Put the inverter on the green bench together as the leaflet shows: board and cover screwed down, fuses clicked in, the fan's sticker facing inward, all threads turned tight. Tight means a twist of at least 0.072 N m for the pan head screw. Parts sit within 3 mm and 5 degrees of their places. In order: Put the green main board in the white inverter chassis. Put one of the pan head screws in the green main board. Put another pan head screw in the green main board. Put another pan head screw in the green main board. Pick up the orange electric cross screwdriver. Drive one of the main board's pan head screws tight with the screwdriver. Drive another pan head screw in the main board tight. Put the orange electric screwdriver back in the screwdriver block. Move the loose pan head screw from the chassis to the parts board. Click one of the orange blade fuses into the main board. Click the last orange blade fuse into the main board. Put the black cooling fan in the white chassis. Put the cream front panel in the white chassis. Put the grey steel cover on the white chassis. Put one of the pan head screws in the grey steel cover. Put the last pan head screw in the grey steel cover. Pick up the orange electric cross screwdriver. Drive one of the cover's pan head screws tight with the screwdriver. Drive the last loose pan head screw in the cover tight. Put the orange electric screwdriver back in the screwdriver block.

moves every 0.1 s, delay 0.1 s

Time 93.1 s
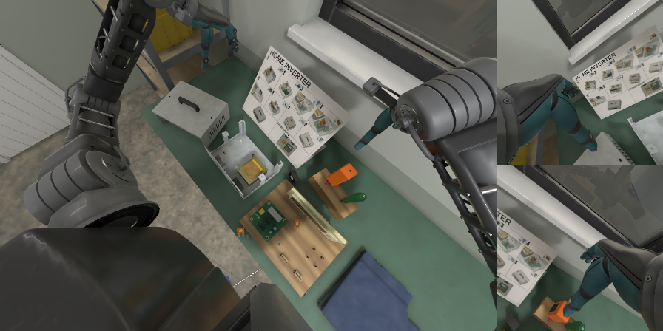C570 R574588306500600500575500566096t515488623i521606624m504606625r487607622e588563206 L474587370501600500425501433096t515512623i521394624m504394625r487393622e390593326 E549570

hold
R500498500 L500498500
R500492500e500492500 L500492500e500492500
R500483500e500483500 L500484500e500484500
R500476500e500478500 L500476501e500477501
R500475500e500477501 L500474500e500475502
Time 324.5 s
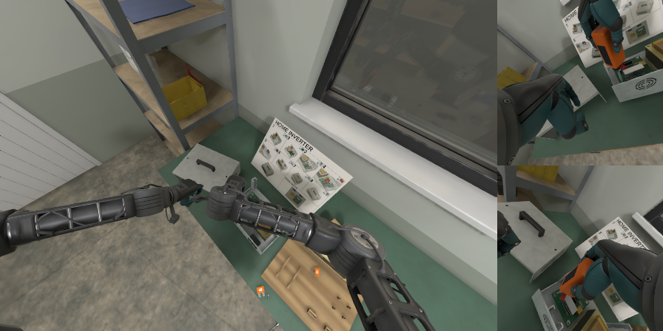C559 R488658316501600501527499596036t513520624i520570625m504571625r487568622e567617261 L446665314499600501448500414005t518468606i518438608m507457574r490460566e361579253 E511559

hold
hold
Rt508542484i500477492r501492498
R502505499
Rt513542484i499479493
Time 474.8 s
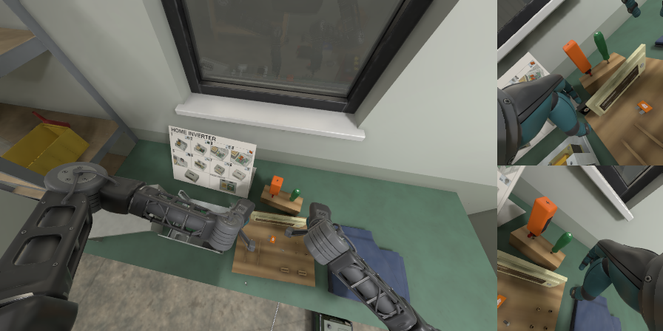C559 R560650283513599495536500593027t515518624i515576625m507543574r490540566e607631201 L503666289500600500458500409032t515486624i515421626m507457574r490459566e405588286 E511559

R511489503 L540517472500498500500e550526504
L539517472500498500500e550525499
L538517473500497500500e548525495
L536519475500497500500e544524491
L527528482500497500500e533523488
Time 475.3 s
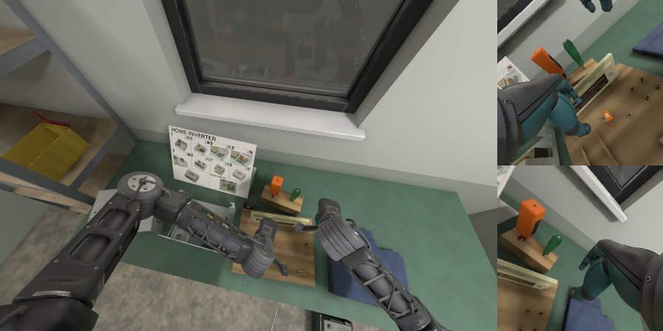C559 R564646284513599495536500593027t515518624i515576625m507543574r490540566e610628202 L524675274500600500463499407032t515486624i515421626m507457574r490459566e431602287 E511559

L515536489500498499500e521521487
L505536495500498499500
L501529499
L500517500
L500506501501500500500
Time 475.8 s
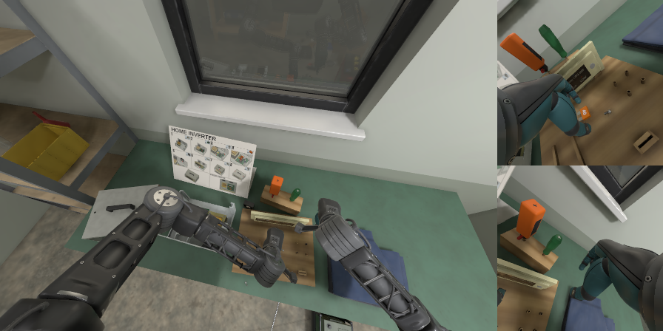C559 R564646284513599495536500593027t515518624i515576625m507543574r490540566e610629202 L530692270500600499467500406032t515486624i515421626m507457574r490459566e442613281 E511559

hold
hold
hold
L499501501t500495500i500504500
L499502502t501483498i501516498m500500498r500500498
L499504503t500493499i500506499m499500500r500501500
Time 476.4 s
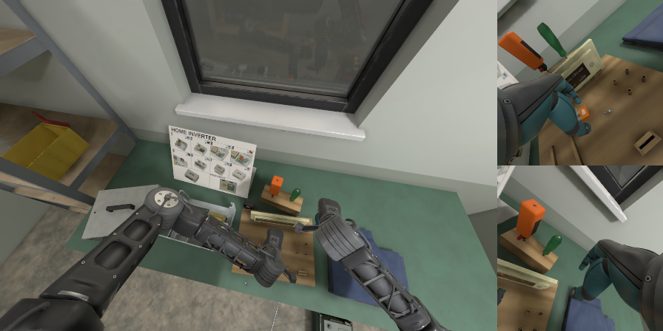C559 R564646284513599495536500593027t515518624i515576625m507543574r490540566e610629202 L530692271500600500467500406028t515483624i515424626m507457574r490459566e442614281 E511559

L500505504t502482496i502517496m500500498r500500498
L500505504t499506501i499494501m500500501r500500501
L500504504t499508502
L499504504t499511502
L500504504
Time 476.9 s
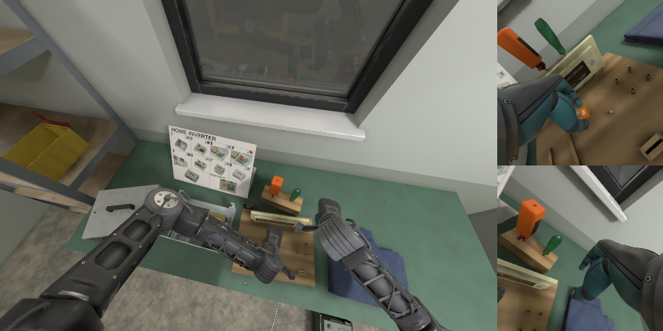C559 R564646284513599495536500593027t515518624i515576625m507543574r490540566e610628202 L529695273500600500467500406021t515479624i515428625m506457574r490460566e442614280 E511559

L500504504500501500500
L500504503
L499504502
L500504501e502499501
L501504500
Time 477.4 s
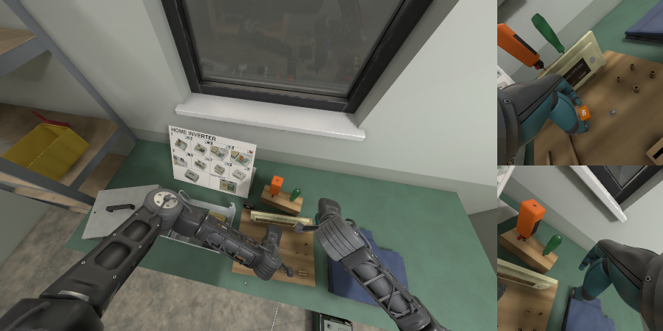C559 R564646284513599495536500593027t515518624i515576625m507543574r490540566e610628202 L529697274500600500466500406024t515481624i515426625m506457574r490460566e441614280 E511559

L501504500
L500504500
L500500500
hold
Li500499500
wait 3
Lt500499500i500501500
L499500500t500495500i500505500
hold
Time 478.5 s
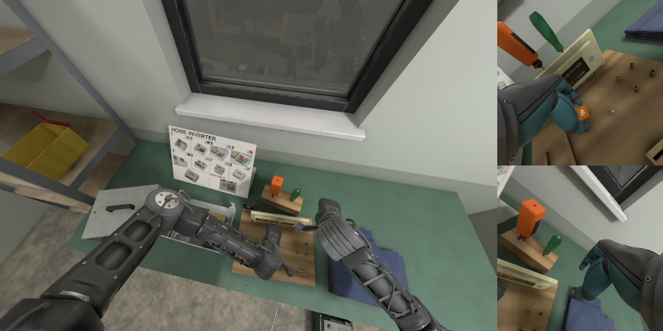C559 R564646284513599495536500593027t515518624i515576625m507543574r490540566e610628202 L529698274500600500466500406024t515480624i515426625m506457574r490460566e442614280 E511559

Lt500496500i500505500
Lt500496500i500505500
Li500505500
Lt500496500i500505500
Lt500499500i500502500
Lt500493498i501508498m500500499r500500499
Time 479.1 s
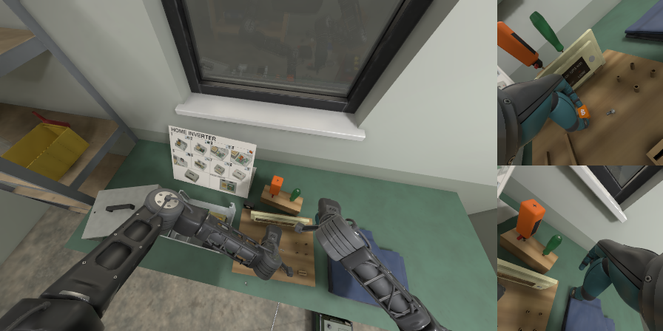C559 R564646285513599495536500593027t515518624i515576625m507543574r490540566e610629202 L529698274500600500466500406014t515474625i515433626m506457574r490460566e442614280 E511559

Lt501487497i502514496m500500497r500500497
Lt502483495i503517494
Lm500500497r500500497
L500501500t501483495i502517495m500500497r500500497
Li502516495m500500497
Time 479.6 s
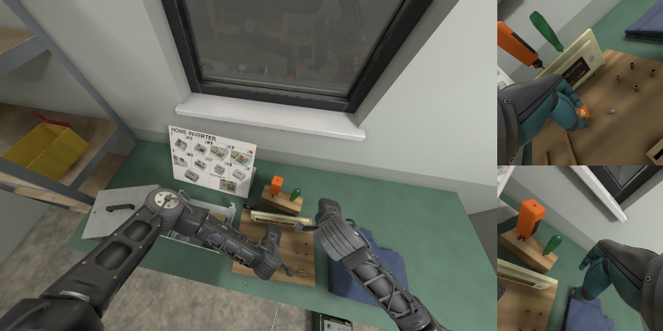C559 R564646284513599495536500593027t515518624i515576625m507543574r490540566e610628202 L529698274500600500466500406012t515473624i516435625m507457571r490460562e442614280 E511559

Lm500500497r500500497
L500501500
Lt502483495m500500497r500499497
hold
Lm500500497r500499498
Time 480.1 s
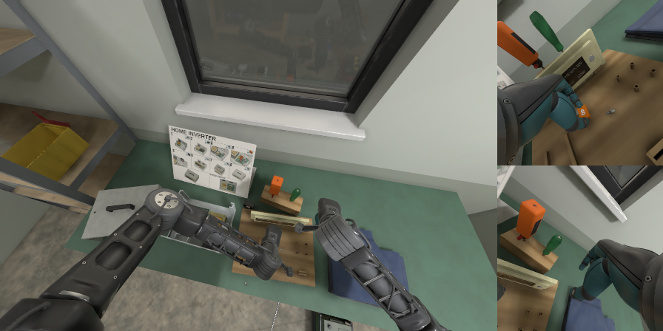C559 R564646284513599495536500593027t515518624i515576625m507543574r490540566e610628202 L529698274500600500466500406012t515473624i515435625m507457566r490459558e442614280 E511559

hold
L500499500
L500495500m500499499r500499499
L500491500
L500488500
L500487500
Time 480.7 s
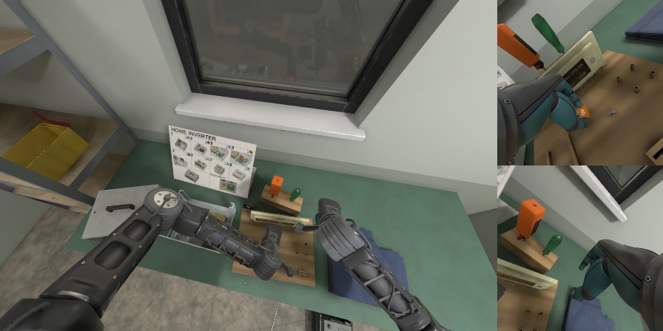C559 R564646284513599495536500593027t515518624i515576625m507543574r490540566e610628202 L529696274500600500466500406013t515473624i515435625m507456563r490457556e441614281 E511559

L500487500
L501490500
hold
L500499500
hold
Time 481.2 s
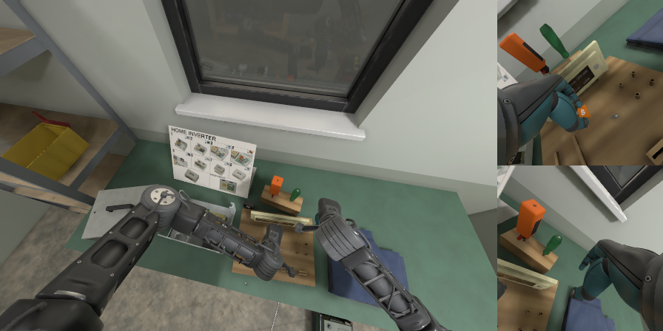C559 R564646285513599495536500593027t515518624i515576625m507543574r490540566e610628202 L529691274500600500466500406013t515473624i515435625m507456563r490457556e440612282 E511559

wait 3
Rt500496501i501505501m499500506
Rt500487502i503516502m499505524
Rt500477501i505523501m498528544
Rt500476498i507520498m498552543
Rt500483497i506514497m500550525
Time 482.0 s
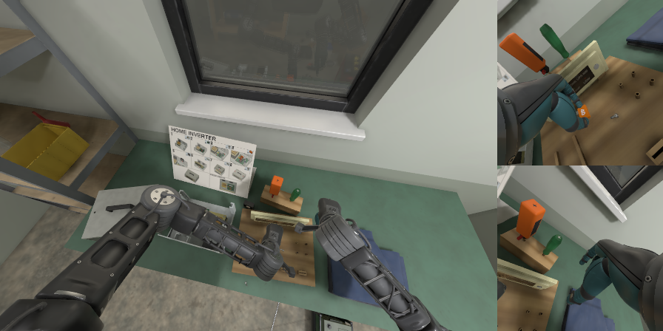C559 R564646284513599495536500593062t515500626i519595627m503557611r490540566e610628202 L529691274500600500466500406013t515473624i515435625m507456563r490457556e440612282 E511559

Rm503534506
Rm502518500
hold
hold
hold
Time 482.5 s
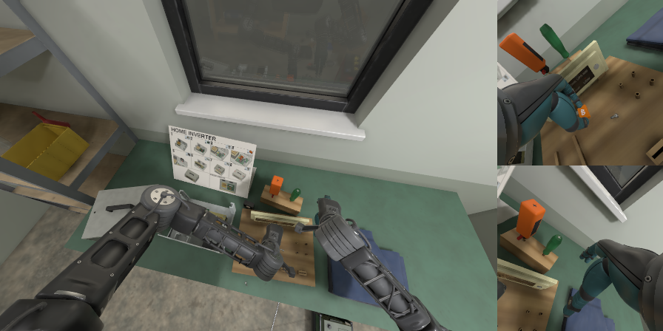C559 R564646284513599495536500593096t515488623i524605624m506606626r490540566e610628202 L529691274500600500466500406013t515473624i515435625m507456563r490457556e440612282 E511559

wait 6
R494501500500503503500t500506501i500496501m500496500 L496496502501499496500
R487502500500506506500t500516501i500485501m500488499 L491492503502497492500e484496503
R479503500500509510500t500515501i500485501m500489500 L483489505504495489500
R475504499500511512500t500512500i500489500m500488500 L481486505505495486500
R473505499500512512500t500513500i500489500m500488500 L481484505505495484500
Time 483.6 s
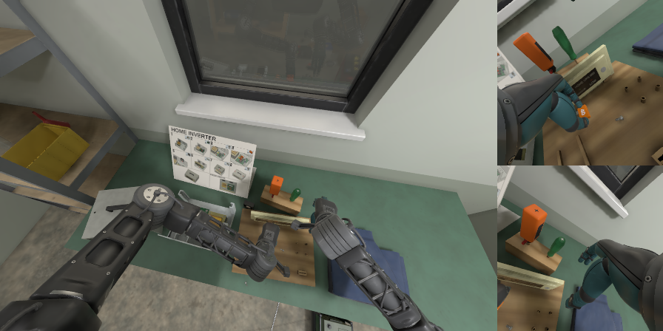C559 R559647285504600494543504590078t515501624i523592626m506596625r490540566e605632203 L526688276510599504470507405013t515473624i515435625m507456563r490457556e434611283 E511559

R473505499500512512500t500514500i500489500m500488500 L481484506506494484500
R474504500500512513500t500513500i500489500m500488500 L481485506506494484500e468499495
R474504499500512513500t500510500i500488500m500488500 L481485505506495483500e469498494
R473505499501512513500t500509500i500488500m500488500 L481485505506495483500t503483495m500499499e470498492
R472505499501512513500t500508500i500494500m500488500 L480486505506494484500
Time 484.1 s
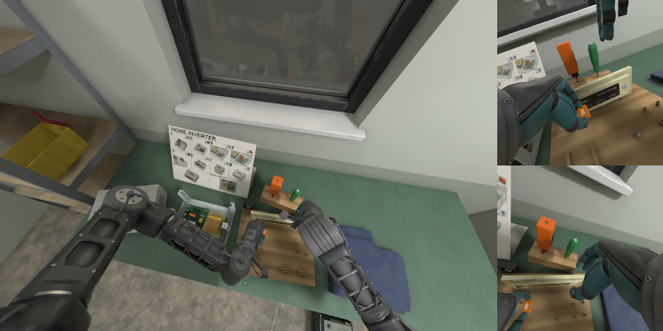C559 R544649284479598496560516579043t515519624i523576626m506578625r490540566e591640204 L517679279538591517484524404013t515473624i515435625m507456563r490457556e416610280 E511559

R473505498500512513500t500503500i500495500m500495500 L481485506506494484500
R474505498500512513500i500499500 L482485506506494484500
R473505499500512512500t501506499i500494499m500497499r500500499 L482486506505494484500
R473505499500512512500t501500500i500499500m500499500r500499500e477507492 L482486506505494484500
R473505499501512513500t501507498i500496499m500496499r500500499e479506491 L481486506506495484500e475504481
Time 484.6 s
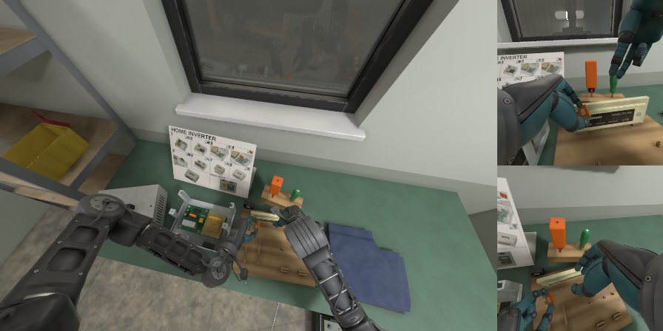C559 R529652284457590504570531564026t515526624i523567625m506568625r490540566e577646200 L508670283560574531503536407013t516473624i515435625m507455562r490457556e402610274 E511559

R473505498501512513500t500499500i500501500m501500500r500500501e485504492 L483486506506495484500e478505481
R473506497500512513500e494501497 L485489504505495487500
R474505499500511512500t499497501e500499500 L490491504504496490500
R479504499500509510500e499500499 L495496503502498494500
R483503499500507508500i500501500e499501498 L498499501
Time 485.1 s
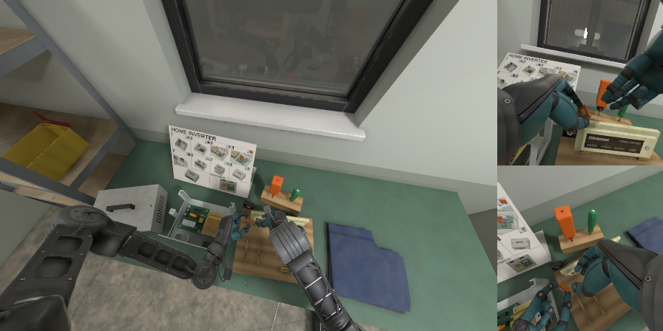C559 R513654284439578516573548548023t515528624i523566625m507566625r490540566e571647198 L500663286572554543521542412013t517473624i515435625m507455562r490457556e392611267 E511559

R490502499500504505500e500501499
Lt500483495
hold
hold
hold
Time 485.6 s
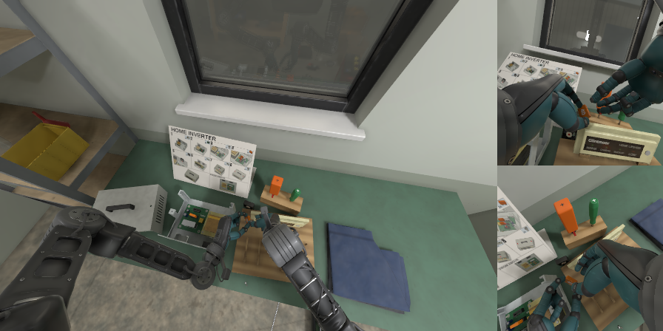C559 R508655283435573520573553543025t515527624i523566625m507567625r490540566e571647197 L499662286573552543522542412013t516473624i515435625m507455562r490457556e392611267 E511559

R496505503498499499500e504498511
R493510506496498497500e506496520
R492511508e503497518
R493509505498499499500e499499509
R493508501e499499506
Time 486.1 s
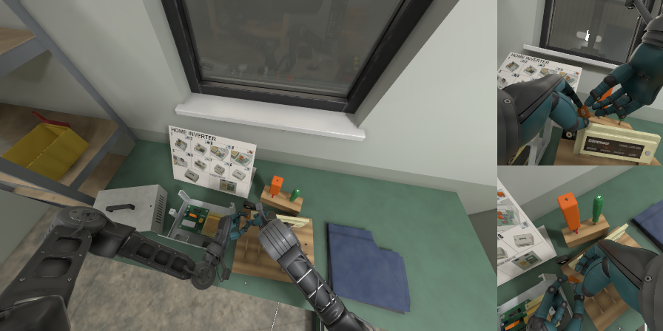C559 R506658285436575516573553543025t515527624i523566625m507567625r490540566e572647203 L499662286573552543522542412013t515473624i515435625m507455562r490457556e392611267 E511559

R494507501e502498505
Re503499504
R499501501
hold
hold
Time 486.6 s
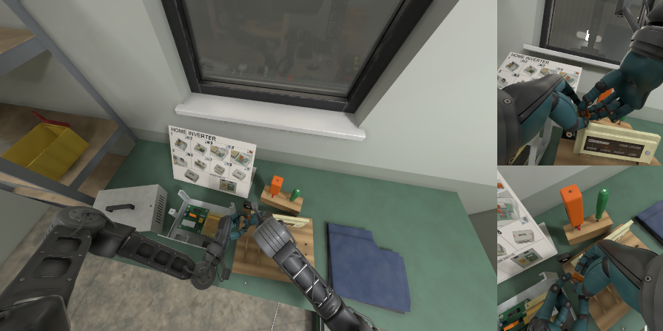C559 R504661286436576515573553542025t515527624i523566625m507567625r490540566e573646205 L499662286573553543522542412013t515473624i515435625m507455562r490457556e392611267 E511559

R500500500
hold
Rt500505500i500496500m500496500
hold
Rt500505500i500496500m500496500
Rt500504500i500496500m500496500
Rt500504500i500496500m500496500
Rt500504500i500496500m500496500
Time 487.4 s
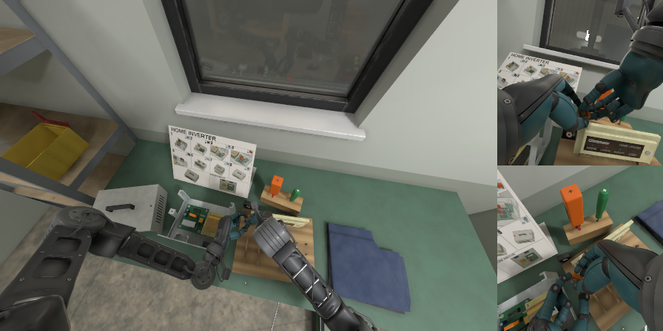C559 R504661286436576515573553542014t515533624i524562625m507562625r490540566e573646205 L499662286573553543522542412013t515473624i515435625m507455562r490457556e392611267 E511559

Rt500504500i500495500m500496500
Rt500504500i500495500m500496500
Rt500501500i500499500m499500500
Rt501509497i499497498m499497498r500500499
Rt502518493i498493497m499493496r500500497
Rt502523490i498489496m499490495
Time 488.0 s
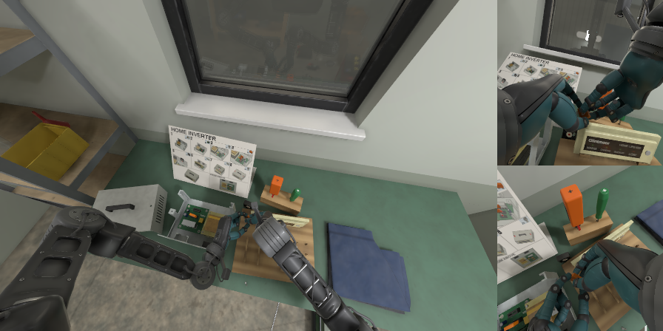C559 R504661286436576515573553542006t515536625i524557625m506558625r490540566e573646205 L499662286573553543522542412013t515473624i515435625m507455562r490457556e392611267 E511559

Rt502521491r500500497
Rm500489495r500500497
Ri498489495m500489495
Rr500500497
hold
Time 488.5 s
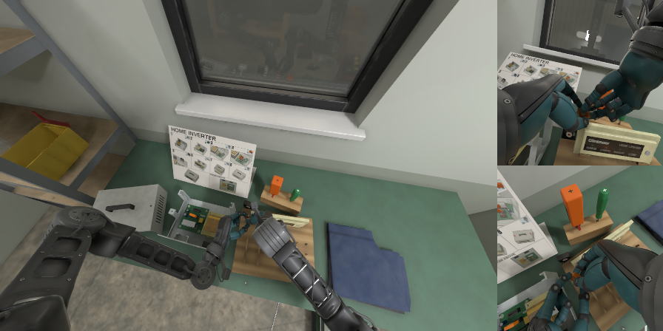C559 R504661286436576515573553542004t515538624i524557625m507557625r490540561e573646205 L499662286573553543522542412013t515473624i515435625m507455562r490457556e392611267 E511559

Rr500501497 Lt502487497i502512497
Lt500496499i500504499
Lt500501500i500499500
Rr500501498 Lt500503500i500497500
Lt500505500i500495500
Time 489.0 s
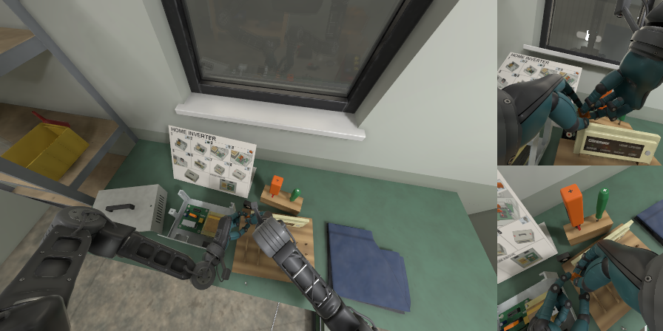C559 R504661286436576515573553542004t515538624i524557625m506557625r490541558e573646205 L499662286573552543522542412016t515475624i515433625m507455562r490457556e392611267 E511559

Lt500508500i500492500m500501505r500502504
Lt500506500m500502507r500503506
Lt500503500m500501508r500502507
Lm500500506r500500506
Lm500500505
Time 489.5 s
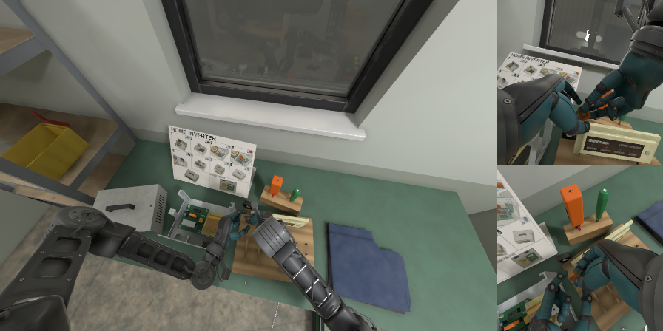C559 R504661286436576515573553542004t515538624i524556625m506557625r490542556e573646205 L499662286573553543522542412026t515482624i515425625m507456570r490460562e392611267 E511559

hold
Lr500500501
hold
L499499499
L495496497
L490493494
L487491493
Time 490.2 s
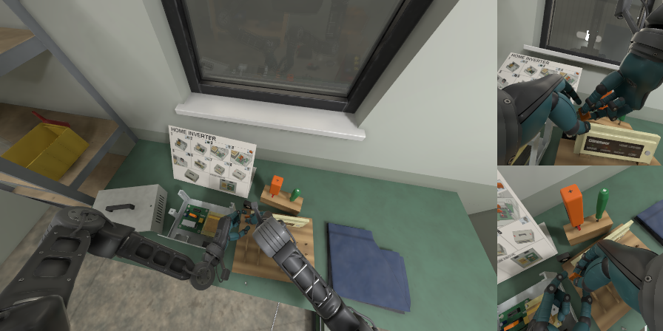C559 R504661286436576515573553542004t515538624i524556625m506557625r490542556e573646205 L498661286573552543522542412026t515482624i515424625m507457574r490460566e391611266 E511559

L488491493
L493494496
hold
L500500500
hold
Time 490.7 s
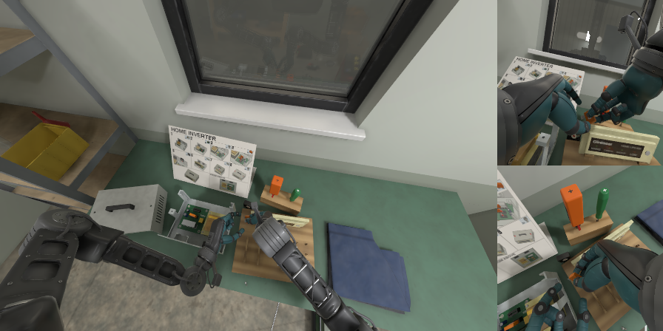C559 R504661286436576515573553542004t515538624i524556625m506557625r490542556e573646205 L494658283573553543522542412026t515482624i515424625m507457574r490460566e386608264 E511559

hold
Le498502496
Le493507486
Le489511478
Le489511476
Le490511476
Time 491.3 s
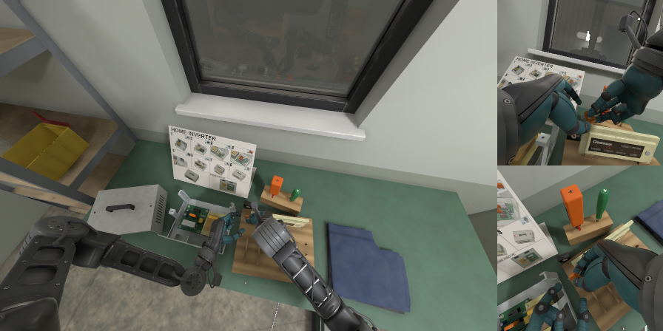C559 R504661286436575515573553543004t515538624i524556625m506557625r490542556e573646205 L494658283573553543522542412026t515482624i515424625m507457574r490460566e383611259 E511559

Le492511476
Le493510476
L501499500e494510476
Le495510475
Le496510475
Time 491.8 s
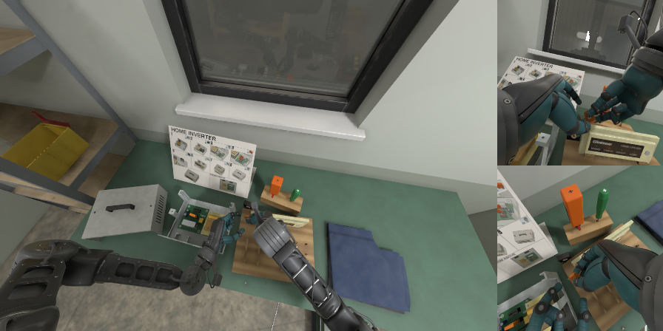C559 R504661286436575515573553543004t515538624i524556625m506557625r490542556e573646205 L494658283573553543522542412026t515482624i515424625m507457574r490460566e379616246 E511559

Le497509475
Le498509475
Le499509474
Le500509474
Le501509473
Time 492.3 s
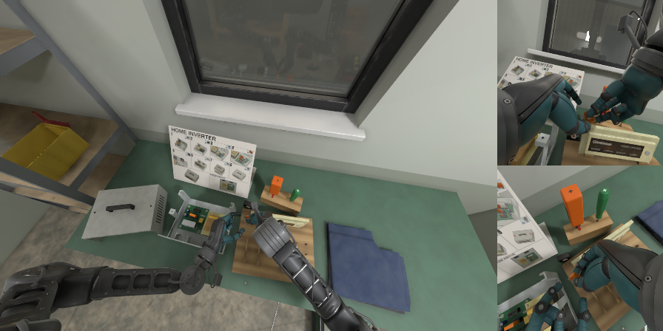C559 R504661286436575515573553542004t515538624i524556625m506557625r490542556e573646205 L494659283573553543521542412026t515482624i515424625m507457574r490460566e377621233 E511559

Le502509471
L500499500e504509470
Le505508470
L500499501501500499500e507508469
Le509508467
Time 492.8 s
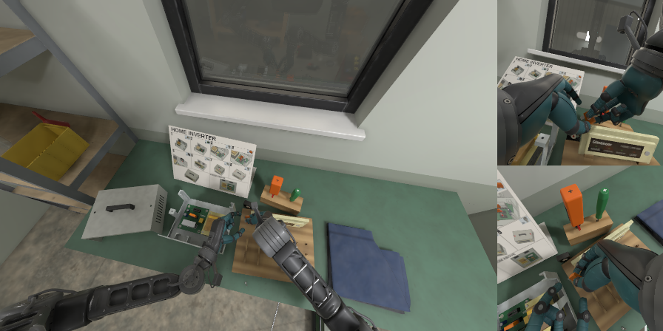C559 R504661286436576515573553542004t515538624i524556625m506557625r490542556e573646205 L494658283573553543521542412026t515482624i515424625m507457574r490460566e379625218 E511559

Le511508466
L500500500500499500500e513507465
Le516507464
Le518506464
R501499500500498499500 L494497497e508499471
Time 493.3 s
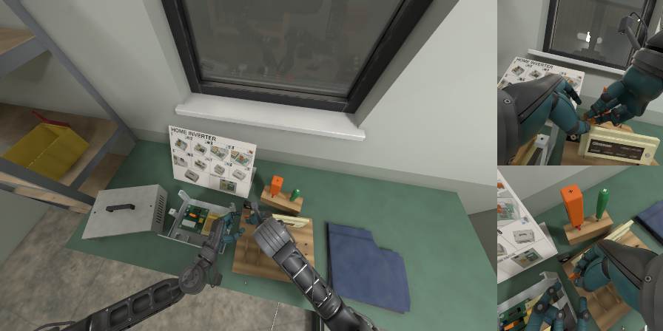C559 R504661286436575515573553543004t515538624i524556625m506557625r490542556e573646205 L494658283573552543522542412026t515482624i515424625m507457574r490460566e385630200 E511559

R503496501502494497500 L485490493e492488483
R504492503503490495500 L480488494501503503500
R506489504504486494500 L481490498501508507500
R508488505504484493500 L483493502502512510500
R509488505504484493500 L485495505502513511500
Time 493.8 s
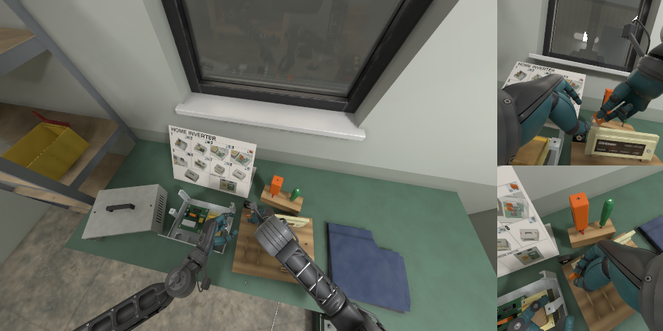C559 R506658287440579510570547554004t515538624i524556625m506557625r490542556e577644208 L487655280573556540515544411026t515482624i515424625m507457574r490460566e379623194 E511559

R508488505505484493500 L486495506502514511500
R508488504505484493500 L486496506502514512500
R508488504504484493500 L485496506502514512500
R507488504504483493500 L485497506502514512500
R507488504504483493500 L486496506502514512500
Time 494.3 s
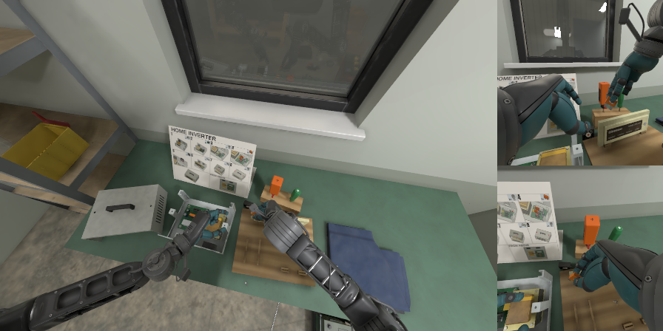C559 R511652288449586500556533576004t515538624i524556625m506557625r490542556e585640215 L479652283568570524483547413026t515482624i515424625m507457574r490460566e363605213 E511559

R508488503504484493500e517487512 L486496506502514512500
R508487503505484493500 L486497506503515511500
R508488504505484493500 L486497505502515511500
R507488504504484493500 L487497505502514512500
R507488504504484493500 L486497506502514512500
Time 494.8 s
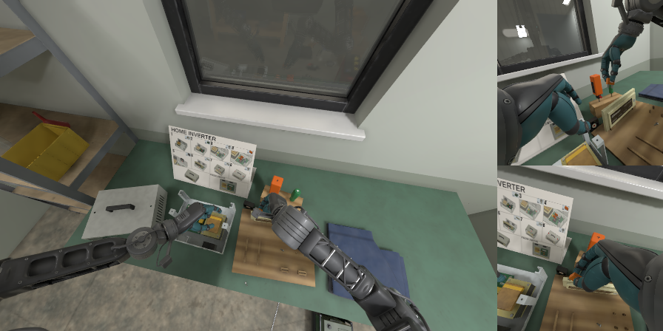C559 R515646290463593494533519592004t515538624i524556625m506557625r490542556e593634221 L471651285556582511451543424026t515482624i515424625m507457574r490460566e357583230 E511559

R508488503504484493500 L485497506502514512500
R508488502504484493500 L485497505502514512500
R507488503505484493500 L486497505502514512500
R507489504505484493500 L488496505502514512500
R508489504504484493500 L487496506502514512500
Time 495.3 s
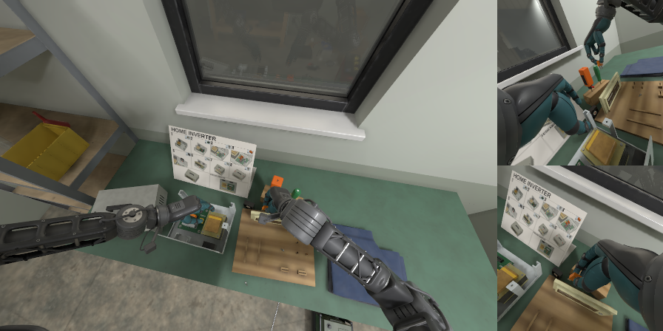C559 R520639292478597493506509599004t515538624i524556625m506557625r490542556e600627225 L463650288538592502425532442026t515482624i515424625m507457574r490460566e359563241 E511559

R508489503504483493500 L486497505502514512500
R508490503504483493500 L486497505502514512500e520461520
R509491503504484493500 L487497505502514512500e521462519
R509492503504484494500 L487497505502514512500e524465518
R509493503505484494500 L486497505502514512500e524468515
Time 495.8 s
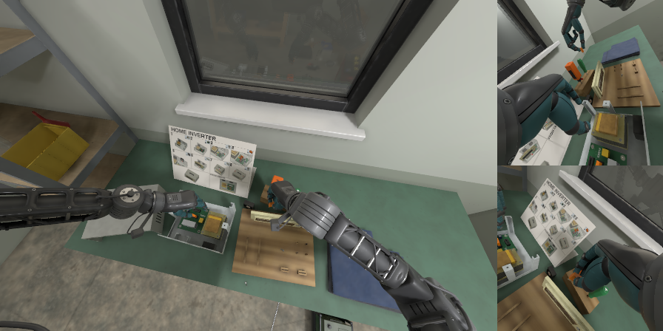C559 R525634294493600496477502597004t515538624i524556625m506557625r490542556e606620227 L455648291517599499408515465026t515482624i515424625m507457574r490460566e368542252 E511559

R509494503504483495500 L488497505502513510500e521474512
R509495503502483498500 L491497503501510508500
R509497503500482500500 L494499502501506505500
R508498503500482500500
R508498503500482500500
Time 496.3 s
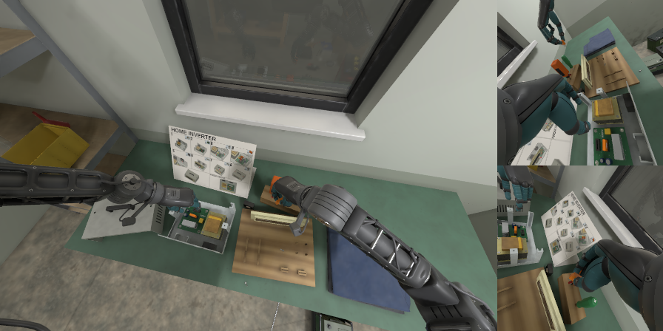C559 R530631295500600500447500585004t515538624i524556625m506557625r490542556e613615226 L449646293500600500401500485026t515482624i515424625m507457574r490460566e378530257 E511559

R508498503500482500500
R509498503500482500500
R509499503500482500500
R509499503501482500500
R509499504501482500500
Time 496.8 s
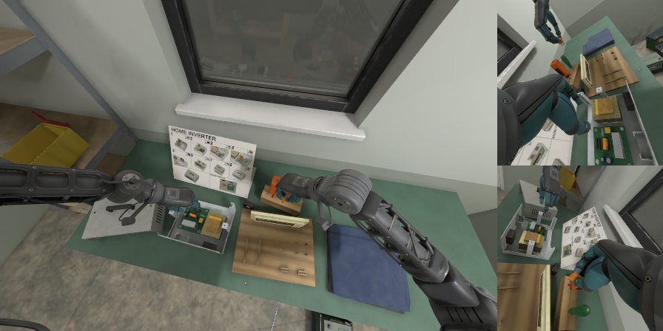C559 R534630297500600501422500563004t515538624i524556625m506557625r490542556e617610225 L449646293500600500401500485026t515482624i515424625m507457574r490460566e378530257 E511559

R509500504500481500500
R509500503500481500500
R509500503500482500500
R510501503500482499500
R509501504500482499500
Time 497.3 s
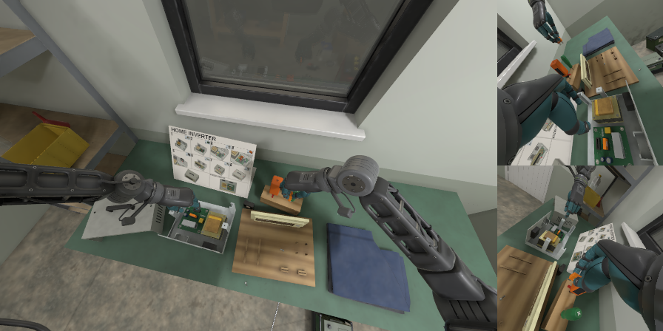C559 R539630299500600502406499533004t515538624i524556625m506557625r490542556e617608227 L449646293500600500401500485026t515482624i515424625m507457574r490460566e378530257 E511559

R509500504500482500500
R510500503500482500500
R510500503500482500500i497488496r500501500
R509500504500482499500
R509500504500481499500
